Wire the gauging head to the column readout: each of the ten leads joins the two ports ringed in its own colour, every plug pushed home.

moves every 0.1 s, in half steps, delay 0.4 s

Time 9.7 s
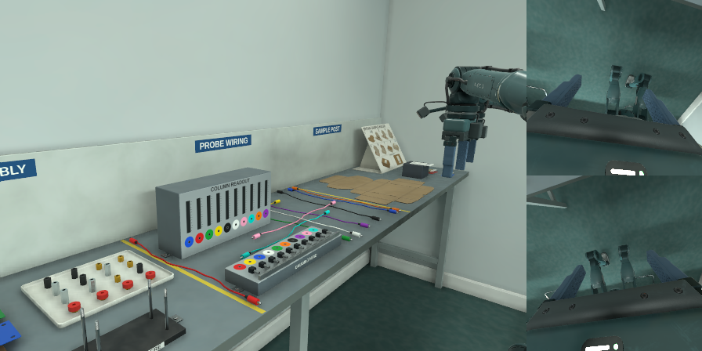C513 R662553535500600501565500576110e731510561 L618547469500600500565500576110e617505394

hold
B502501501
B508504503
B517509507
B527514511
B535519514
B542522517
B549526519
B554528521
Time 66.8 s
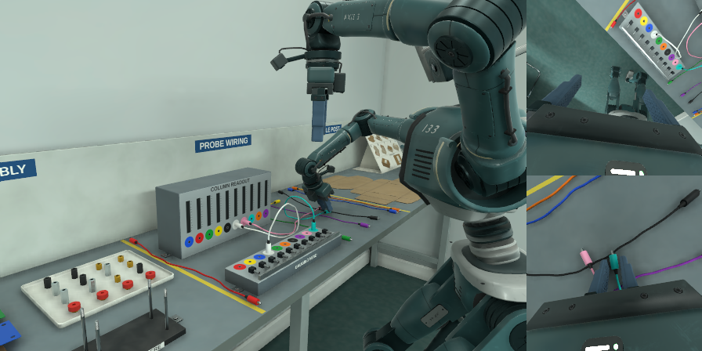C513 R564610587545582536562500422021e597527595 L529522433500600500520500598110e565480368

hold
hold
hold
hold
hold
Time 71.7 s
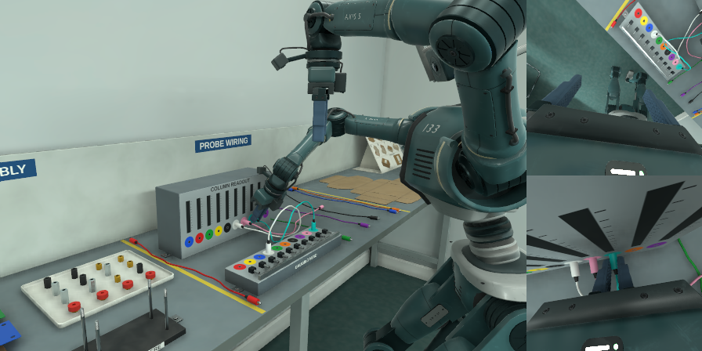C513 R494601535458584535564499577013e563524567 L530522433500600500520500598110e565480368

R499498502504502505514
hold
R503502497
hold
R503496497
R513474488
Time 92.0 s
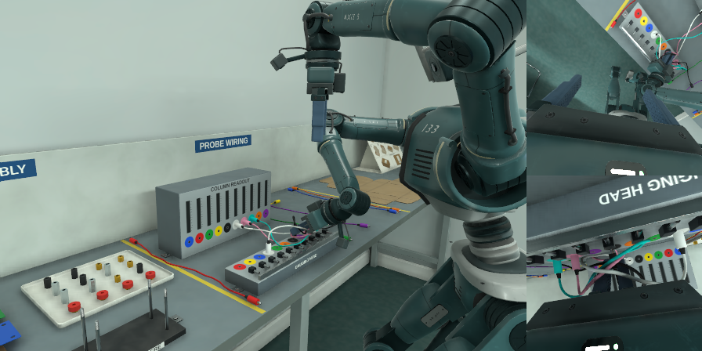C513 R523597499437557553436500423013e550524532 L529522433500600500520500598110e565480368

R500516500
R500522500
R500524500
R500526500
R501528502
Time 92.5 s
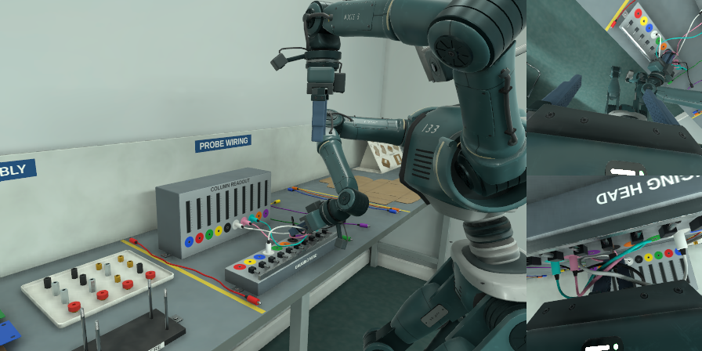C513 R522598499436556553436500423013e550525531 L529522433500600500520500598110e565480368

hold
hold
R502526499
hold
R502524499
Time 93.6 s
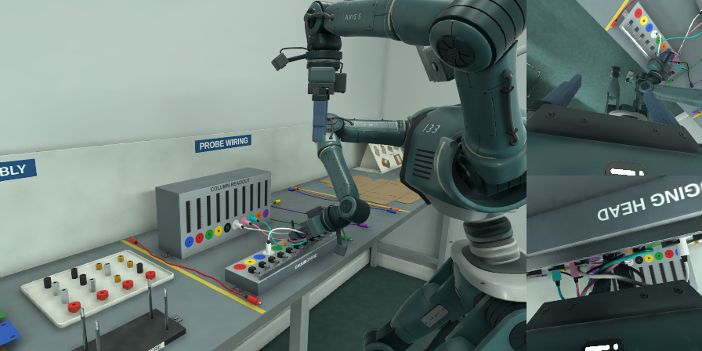C513 R522600499435554554436499423013e550527530 L529522433500600500520500598110e565481368

R517478485
R535456470501500498495
R556446454505496488500e501456458
R571446450508492475500e506440447
R588448464513488455500e514422459
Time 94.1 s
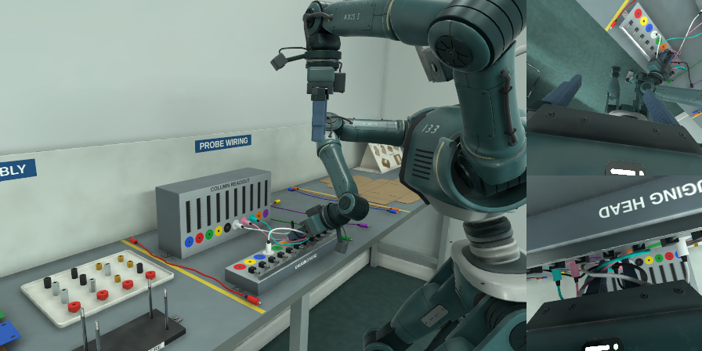C513 R523599498436557553436499423027e550526531 L529522433500600500520500598110e565480368

R599456492516482438500e522410488
R597468544515476425500e528406542
R587480592513472420500e528438602
R579486615509470419500e530474647
R578486620503468418500e542498663
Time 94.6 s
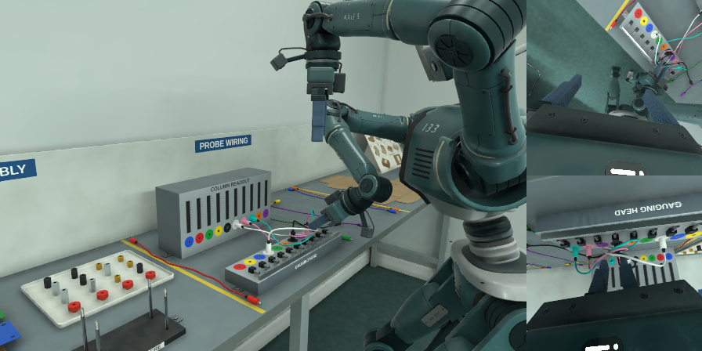C513 R541586488447567553444519420022e552509522 L529522433500600500520500598110e565480368

R578484618498466418500
R579484615494464419500
R580484617491464420500
R576488618485464421500
R551514612482466426500
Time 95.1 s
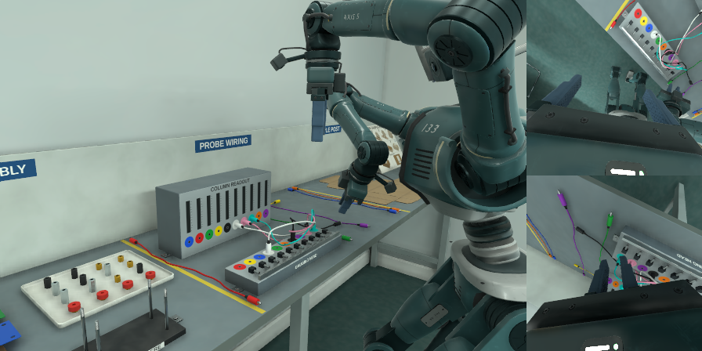C513 R562581512488586550493550414022e562502556 L529522433500600500520500598110e565480368

R522546604480470433500
R488578584483476446500e531562537
R463594564488484462500e493554506
R458588545491488475500e478544494
R467568532493492483500
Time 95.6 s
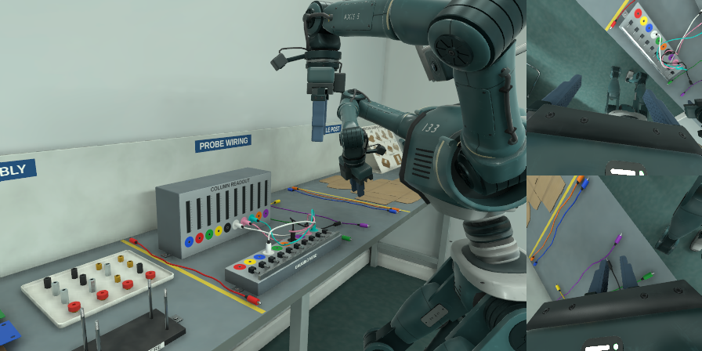C513 R579580542532584543549524416022e585514587 L530522433500600500520500598110e565480368

R482538519
R494516508
hold
hold
hold
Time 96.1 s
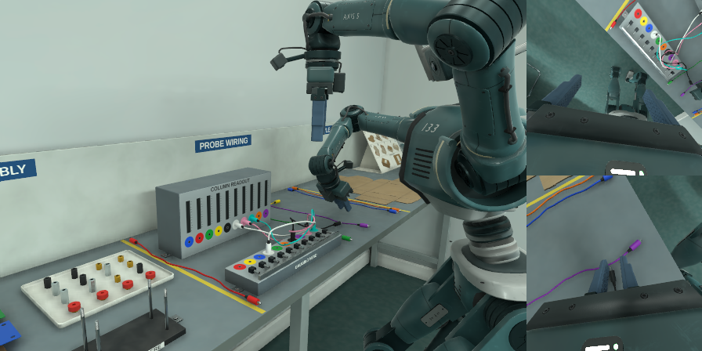C513 R572599555550576540562500422022e582524587 L529522433500600500520500598110e565480368

hold
hold
R482526496493498506500
R467550492489496511500
R471558491491496511500
R482548495
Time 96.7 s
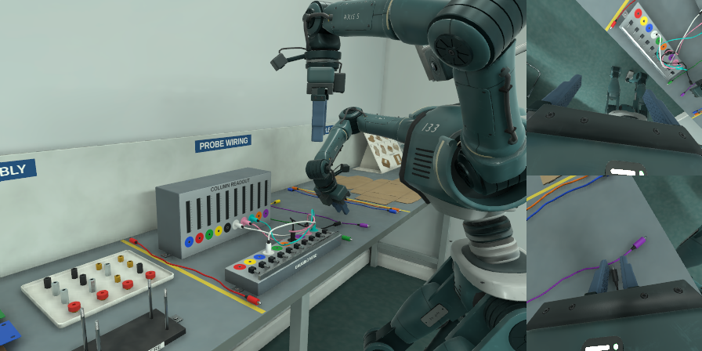C513 R572600555550576541563501422022e583524587 L529522433500600500520500598110e565480368

R493528498497500503500
hold
hold
R500504500500498500479
hold
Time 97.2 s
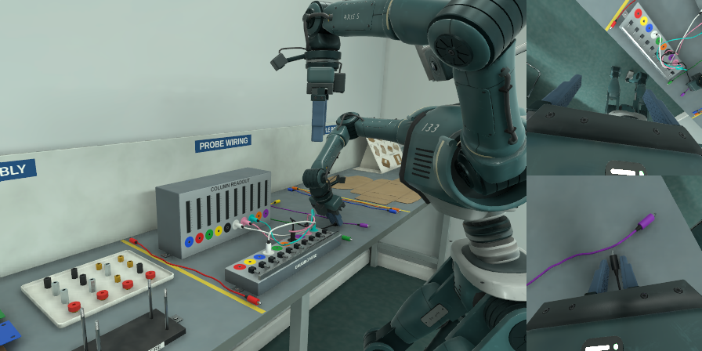C513 R566611554544582537564500423021e580529586 L529522433500600500520500598110e565480368

hold
hold
hold
hold
R498470492
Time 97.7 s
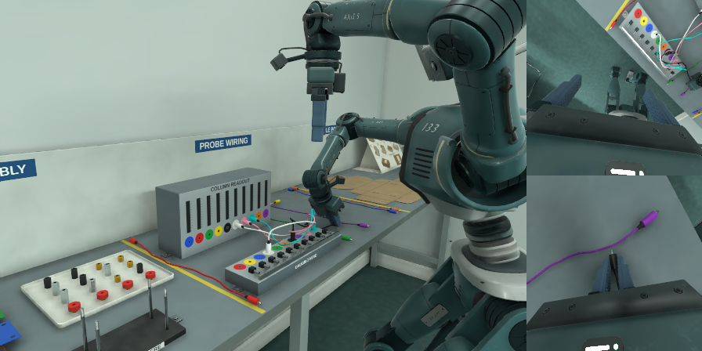C513 R566611554544582538565500424013e580529586 L529522433500600500520500598110e565480368

R492436486496498501500
R488402487494492502500e517448508
R492386492492484502500e525440510
R486374495490474503500e532438512
R477378490488468503500e524444504
R443406472485456506500e491438475
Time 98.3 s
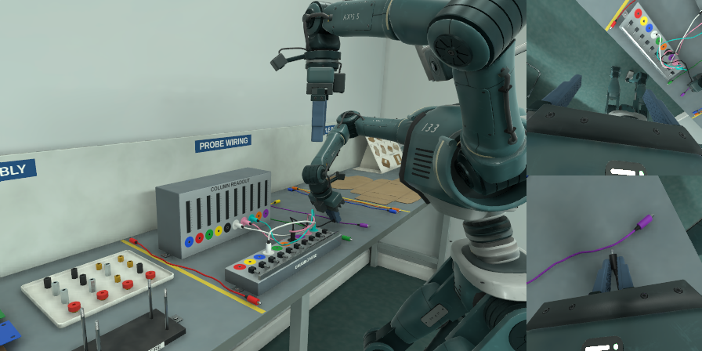C513 R565603552542583536566499425013e582523587 L529522433500600500520500598110e565480368

R408438450483446507500e461444455
R385468436486440508500e438464440
R378488432488438509500e433486437
R376498432491438511500e437496434
R373498431494438510500
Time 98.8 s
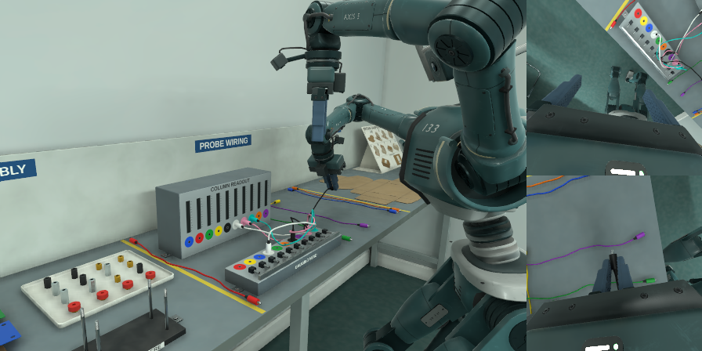C513 R556575548528588538585495448013e583508584 L530522433500600500520500598110e565480368

R373496431499438511500
R375494428501436510500
R375496430505436511500
R375498430507438511500
R376512432511436511500
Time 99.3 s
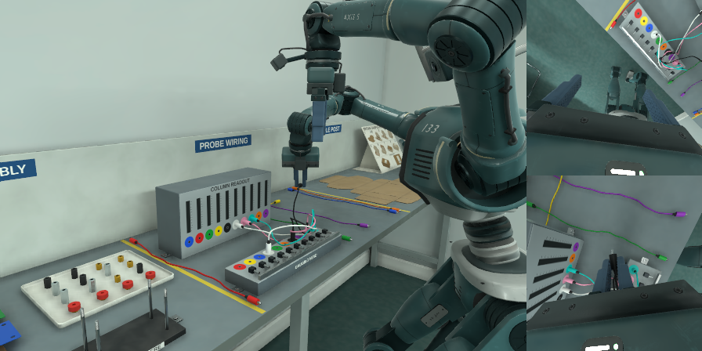C513 R524571530501592538600499500013e566506566 L529522433500600500520500598110e565480368

R388532437516436512500
R423574459518446512500
R459606480515458508500
R484610496512470505500
R494594502507480504500
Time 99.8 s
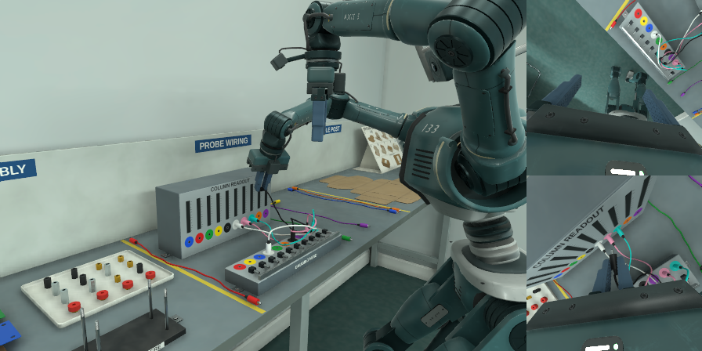C513 R493571512472589537584504554013e555510546 L529522433500600500520500598110e565480368

R495576504
R495562505501496502500
R497536505
hold
R500500500
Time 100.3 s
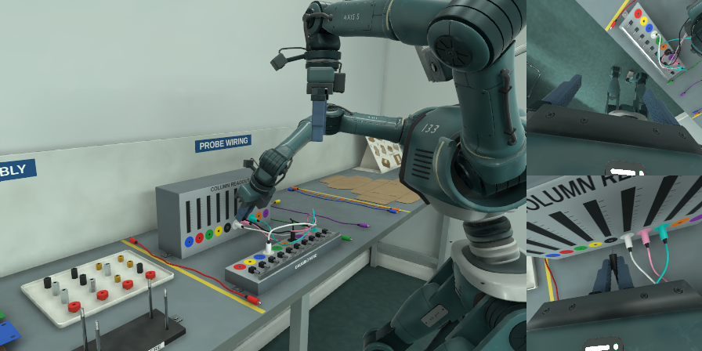C513 R484595508457583536564500576013e552523542 L529522433500600500520500598110e565480368

hold
hold
hold
hold
hold
R486502510501500498500
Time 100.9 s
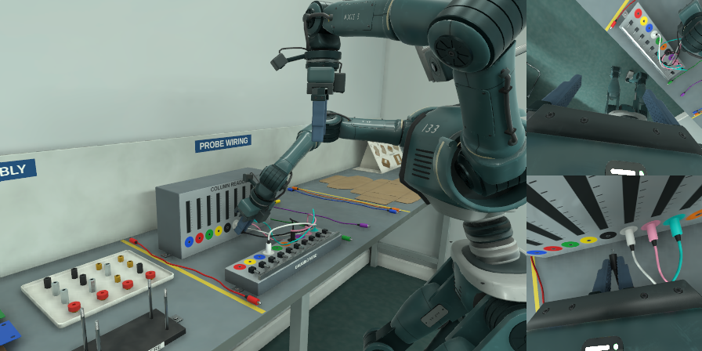C513 R483601509456582536564501577013e552526542 L529522433500600500520500598110e565480368

R472502518
R468502521
R476500517
R481498515
R481498515
R478500518
R476500519
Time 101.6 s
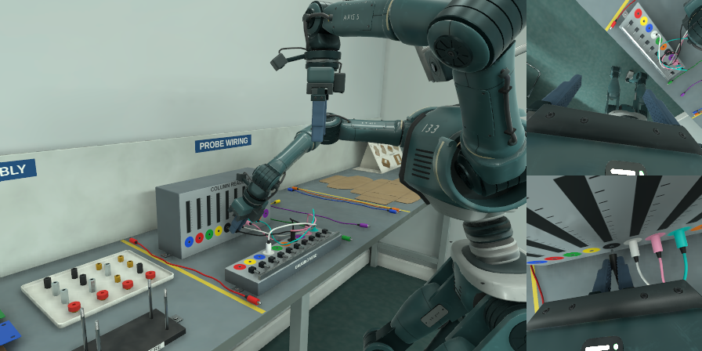C513 R478601512457583536564500577013e551527541 L529522433500600500520500598110e565480368

R481500515
hold
hold
R479500516
R476500519
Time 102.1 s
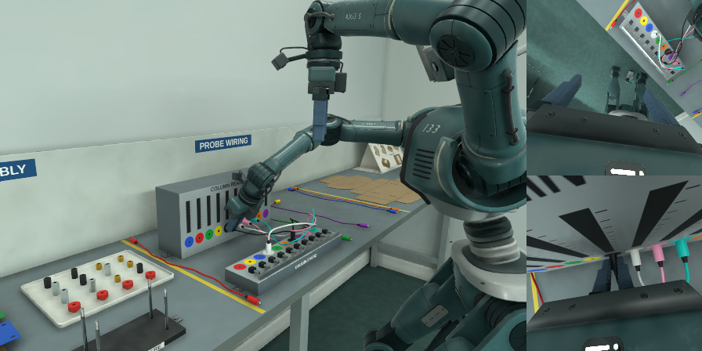C513 R476601514458584536564499577013e551528541 L530522433500600500520500598110e565480368

hold
hold
R488498509
R496500501502500508514
R500500500
hold
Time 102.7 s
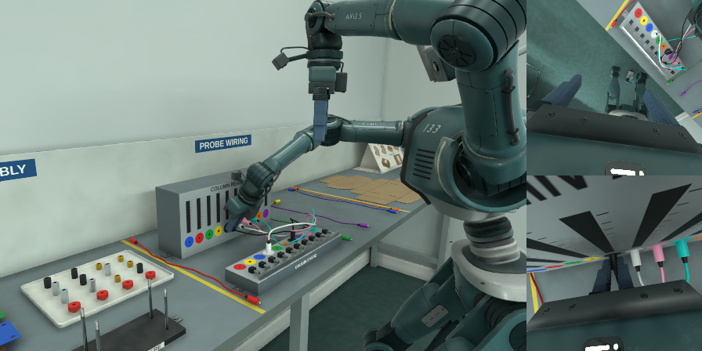C513 R476601514459584535564499577013e551528541 L530522433500600500520500598110e565480368

hold
R501494498
R513472488
R523446479502500499497
R525422479
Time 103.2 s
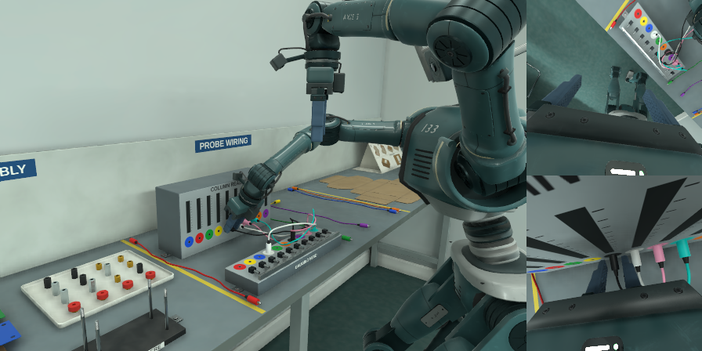C513 R476601514457583536564500577027e551528542 L529522433500600500520500598110e565480368

R521408484
R510390491
R502378499
R498370507
R497376519
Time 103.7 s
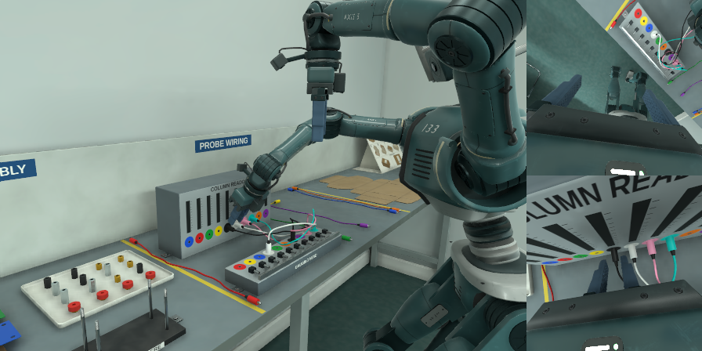C513 R480589510456582537564500577024e553518543 L529522433500600500520500598110e565480368

R497404557500498500500
R497436596500496500500
R498476623
R498500629500496500500
R496514632500496500500
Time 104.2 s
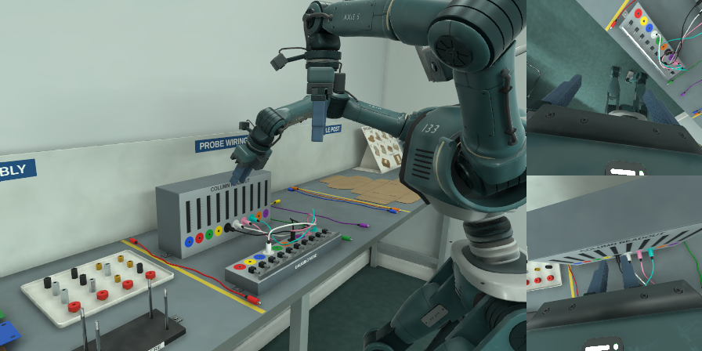C513 R481558513456582536564500577024e558504548 L529522433500600500520500598110e565480368

R497514633500496500500
R497514633
R498514631501496502500
R498514631
R498514631500496500500e536518542
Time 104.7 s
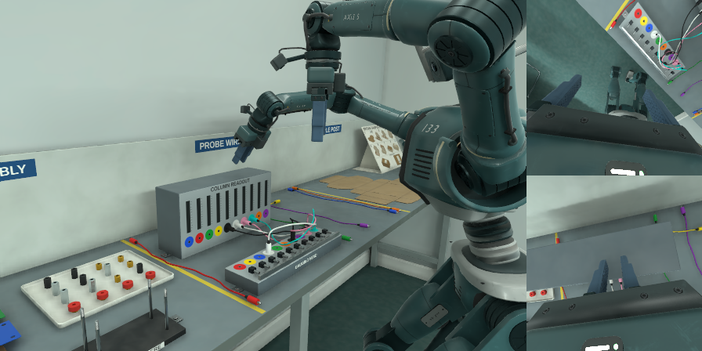C513 R481554545455582535561499579024e569505569 L529522433500600500520500598110e565480368

R496512632500496500500e530518533
R495516628e521522525
R493538620501498502500e512534520
R490562600501496502500e501540512
R487594559
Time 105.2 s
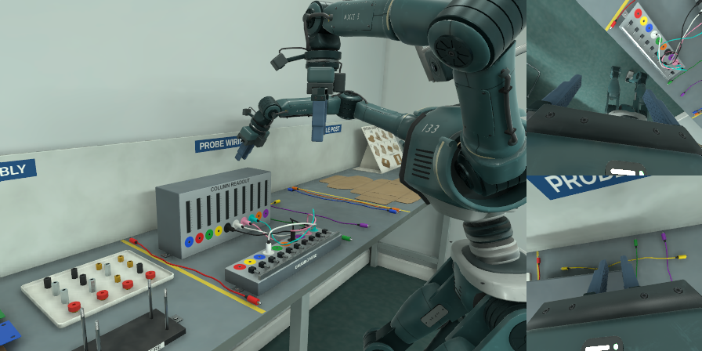C513 R480558579454582533558500581024e579511582 L529522433500600500520500598110e565480368

R484618517
R482630486502498499500
R482624478
R486602479
R492574486
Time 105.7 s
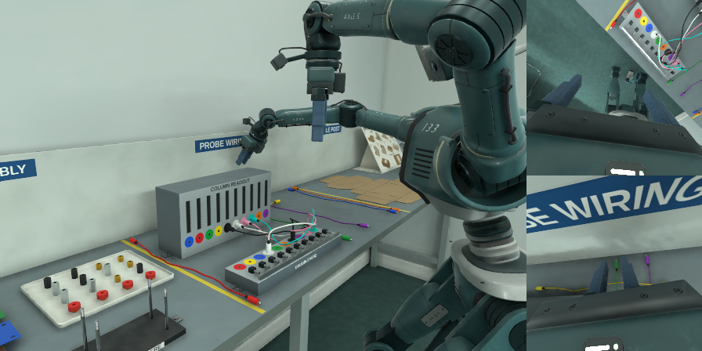C513 R478573604453582532556500583024e578522584 L529522433500600500520500598110e565480368

R496540493
hold
hold
hold
hold
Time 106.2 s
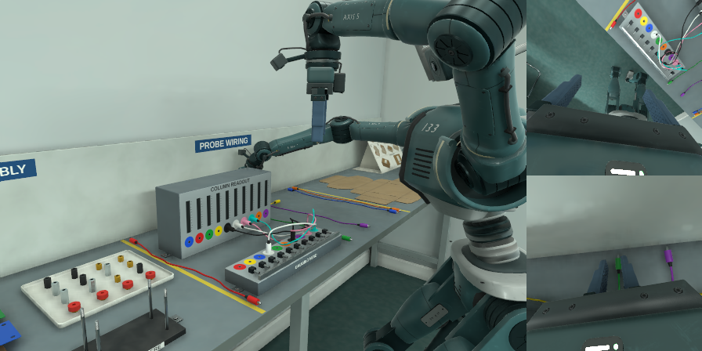C513 R475600600453582532555499583024e572533579 L529522433500600500520500598110e565480368

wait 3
R503524503499500502500
R507548504
R508556506
R502544501
R500524500
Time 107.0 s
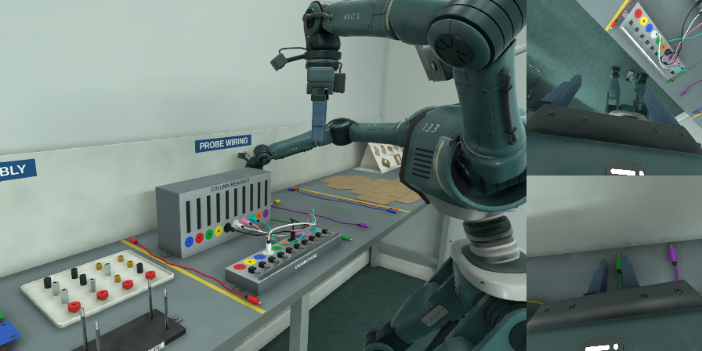C513 R474601600452582532555500583024e572534579 L529522433500600500520500598110e565480368

R502510499
R500500500
R500500500500500500476
hold
hold
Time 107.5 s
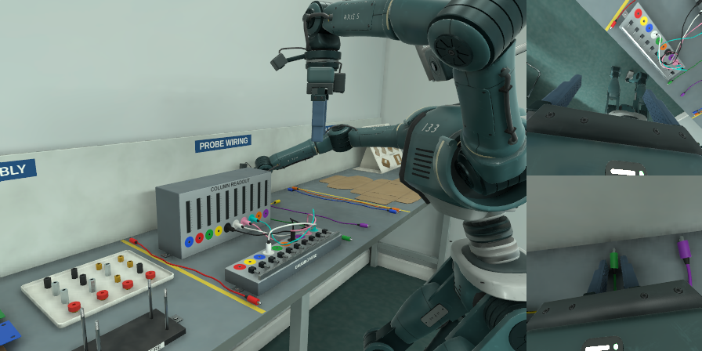C513 R476611600452582532555500583024e572539578 L529522433500600500520500598110e565480368

hold
hold
hold
hold
hold
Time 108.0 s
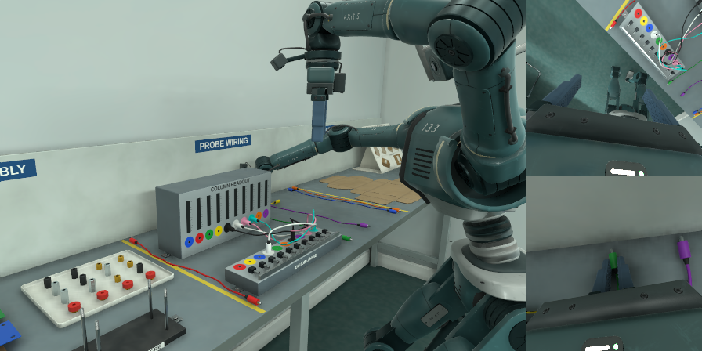C513 R476611600452582532555500583013e572539578 L529522433500600500520500598110e565480368

R506470507
R515442519
R538434548
R562446568498500501500
R582450567495506504500
R589450536489514507500e596462557
R581452476485524512500
R563458419479532516500
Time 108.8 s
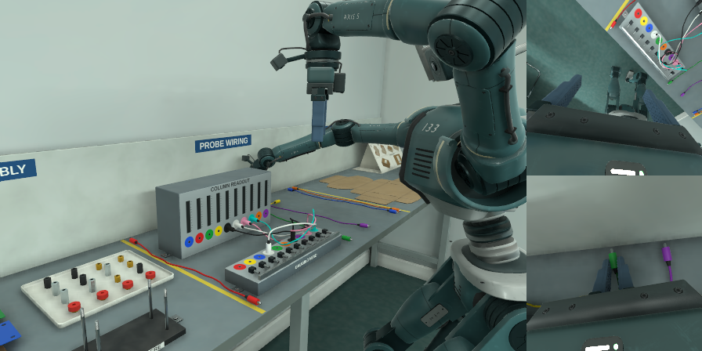C513 R481601607452582532555500583013e581532586 L529522433500600500520500598110e565480368

R550462387478536516500
R547464382478536516500
R548466379476536519500
R547464382476534519500
R545464382476534517500
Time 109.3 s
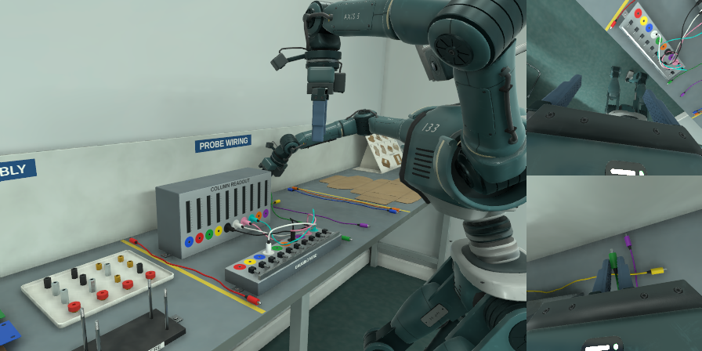C513 R500588603449580531569516571013e601525597 L529522433500600500520500598110e565480368

R544464380476534517500
R544466380476534517500e470484489
R546466380474534519500
R542466381474536519500
R532468381472538520500
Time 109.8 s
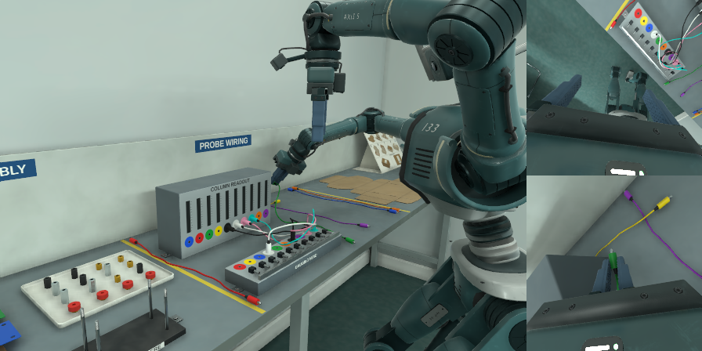C513 R512578573445577531581541541013e603524598 L529522433500600500520500598110e565480368

R512472375467544523500
R490478372460548528500e388494425
R477480371456550530500e389500410
R474480372455552531500e397506402
R476480372455550531500e406508391
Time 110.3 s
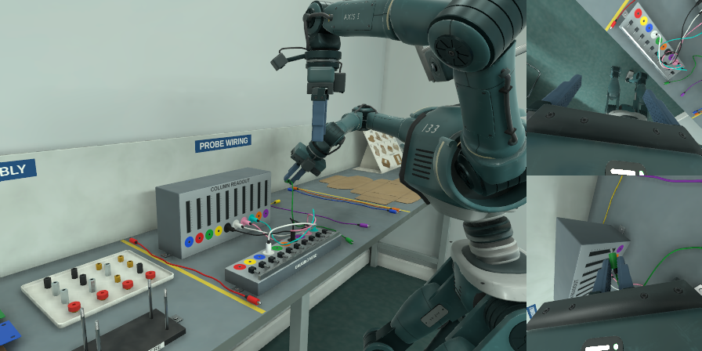C513 R522570542441574532578562502013e586521589 L529522433500600500520500598110e565480368

R476480374455550531500e422478382
R475484376453550532500e440452379
R476492382449552533500e456448377
R482516410445552536500e468486407
R489546443443552536500e479514437
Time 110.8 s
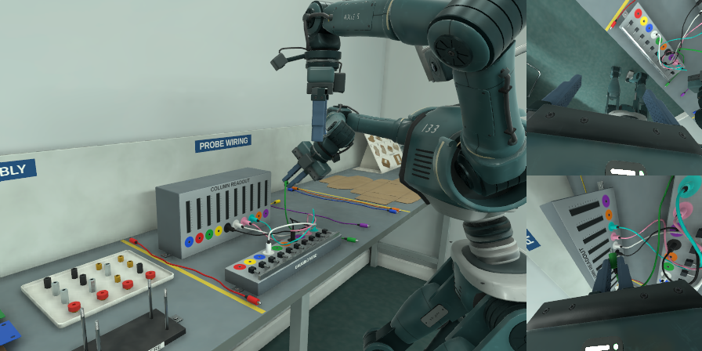C513 R517564508435569531548569446013e560520562 L529522433500600500520500598110e565480368

R493572473439552535500e484542463
R497584490441550535500e488546478
R500582500448542531500e491544484
R500574500457534524500e493530483
R500566500471522516500e494528487
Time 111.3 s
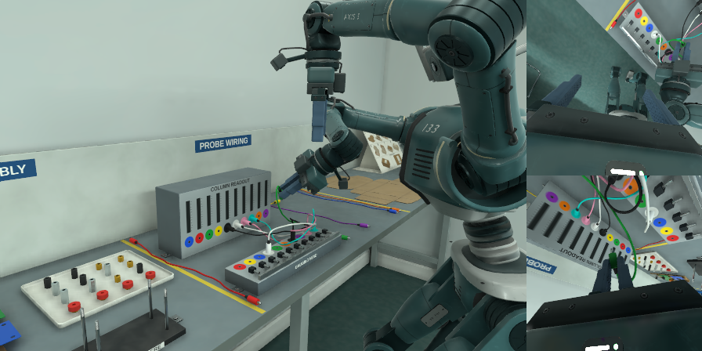C513 R512569485429563531495540408013e552518540 L529522433500600500520500598110e565480368

R501556502488510508500
R502536501496504501500
hold
hold
hold
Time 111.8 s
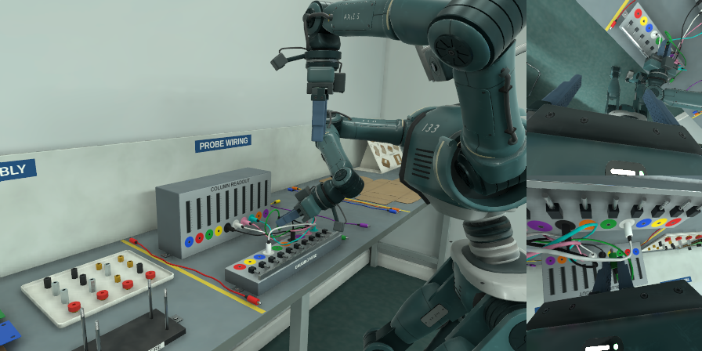C513 R512588485424558530463500407013e550527536 L529522433500600500520500598110e564479368

hold
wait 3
R494520500498500501500
R488538501
R490542501
R496534501
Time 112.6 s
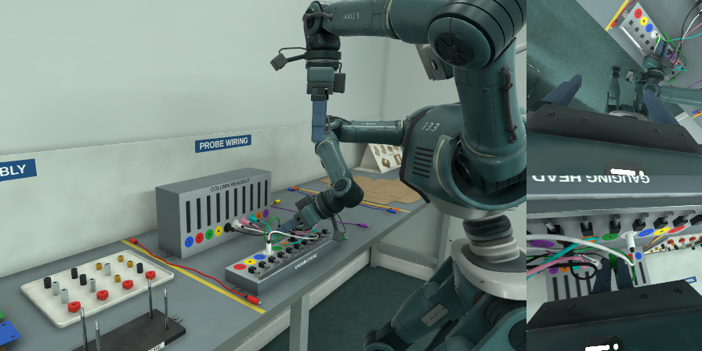C513 R512591485425558531462499408013e550529536 L529522433500600500520500598110e564480368

R502530499
R502536499
R499528498
R499522498
hold
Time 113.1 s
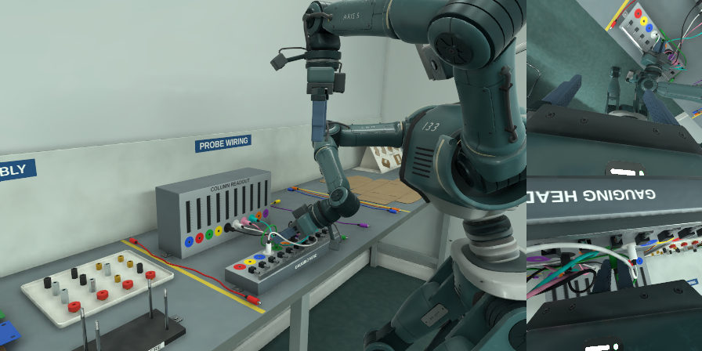C513 R510598485424557531461498408013e550534535 L530522433500600500520500598110e564479368

hold
R500512500
R500502500496498493514
R499500498
hold
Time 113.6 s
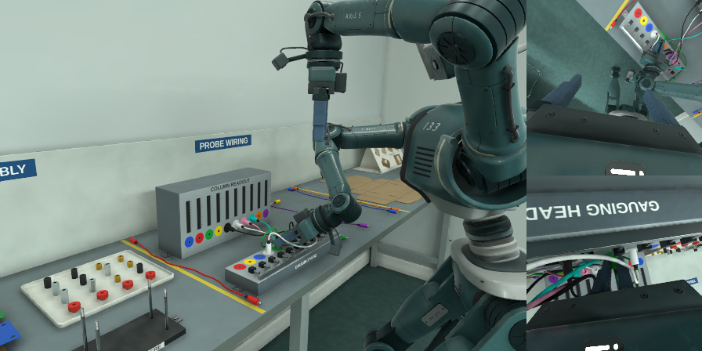C513 R510599485423556532461499408013e550535534 L530522433500600500520500598110e564480368

hold
R504496499500500500500
R519480493
R539460483499500498500e497462482 Le500502500
R556448470495502495500e497444472
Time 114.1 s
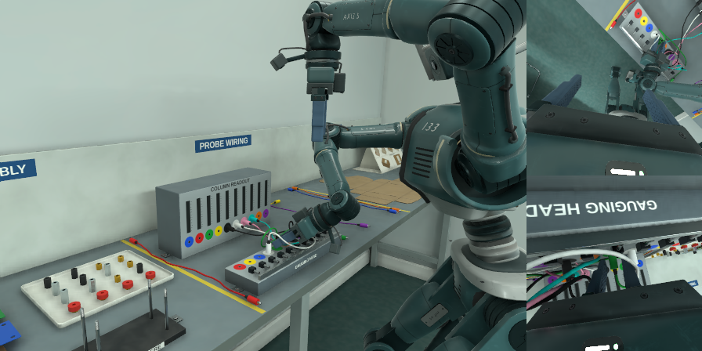C513 R510599485425558530462498408027e550534535 L529522433500600500520500598110e565480368

R568446459489502489500
R582452459479504475500
R593460475467506463500
R587478524458510453500
R574494575455512448500
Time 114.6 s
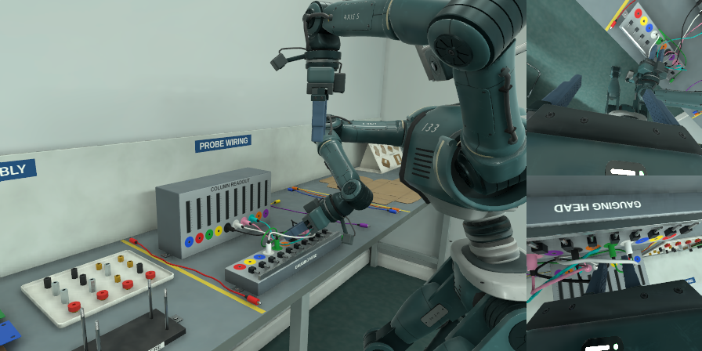C513 R521590479427562528461496408027e550526531 L529522433500600500520500598110e565480368

R565502602454514444500
R562502607456514444500
R562500607458514443500
R562500605461516442500
R562502607462516438500
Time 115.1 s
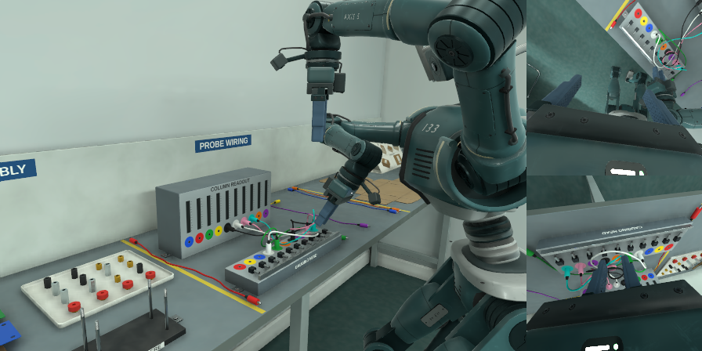C513 R542585488460592505449482416027e558530560 L529522433500600500520500598110e565480368

R558508600462514438500
R549538580465514441500
R537568554471512446500
R521576525480508458500
R510562508489504474500
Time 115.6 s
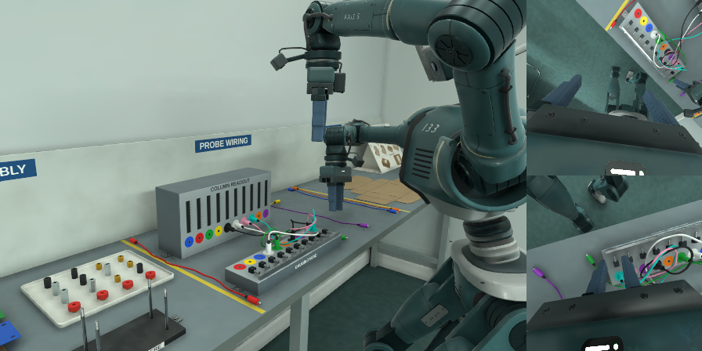C513 R558585515510596472430487429027e593537593 L529522433500600500520500598110e565480368

R504536501497502488500
R502514499
hold
hold
hold
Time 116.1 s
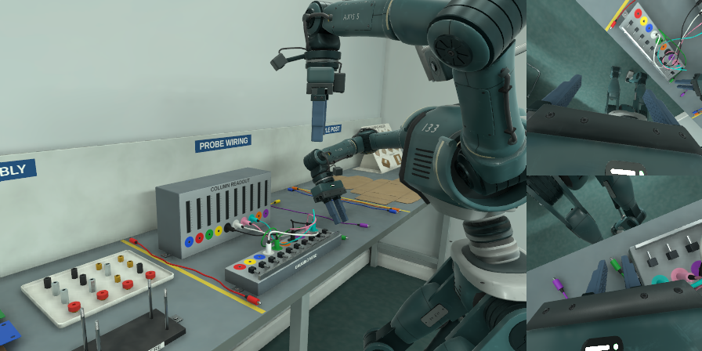C513 R564600523537582456424499435027e600545595 L529522433500600500520500598110e565480368

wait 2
R497526505500502500500
R496550509499504498500
R498556507
R501546504500502500500
R501526502
